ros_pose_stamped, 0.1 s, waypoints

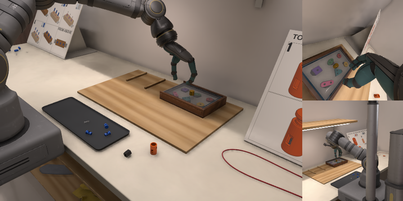R 548 -168 856, 0 0 -100, 11 -99 0, 36, tips 13 15 105, 20 64 106, 6 64 105. Base. Camera -45 -607 1165, 64 61 -47, 70 -72 1
pose: {position: {x: 0.5483, y: -0.1681, z: 0.8556}, orientation: {x: -0.998, y: -0.057, z: -0.002, w: 0.001}}
gripper: {position: 0.0359}
thumb: {thumb_x: 0.0127, thumb_y: 0.0153, thumb_z: 0.1048}
index: {index_x: 0.0196, index_y: 0.0638, index_z: 0.1056}
middle: {middle_x: 0.0059, middle_y: 0.0639, middle_z: 0.1052}
base: {forward: 0.0000, left: 0.0000, turn_left: 0.000}

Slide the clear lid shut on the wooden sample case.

pose: {position: {x: 0.5177, y: -0.1580, z: 0.8611}, orientation: {x: -0.998, y: -0.057, z: 0.001, w: 0.001}}
gripper: {position: 0.0358}
thumb: {thumb_x: 0.0128, thumb_y: 0.0150, thumb_z: 0.1048}
index: {index_x: 0.0196, index_y: 0.0639, index_z: 0.1056}
middle: {middle_x: 0.0059, middle_y: 0.0640, middle_z: 0.1052}
base: {forward: 0.0001, left: 0.0000, turn_left: -0.001}
